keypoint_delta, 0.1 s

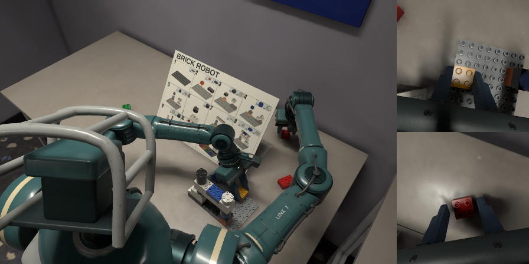R 316 824 745, 4 96 29, 99 0 -12, 44. L 122 821 485, 30 91 -30, -69 -2 -73, 31. Base. Camera 856, -1 74 67, 100 2 0

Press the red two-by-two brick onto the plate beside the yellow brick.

R498510500526500498480500503 L499504500507501508494501494 B500500500
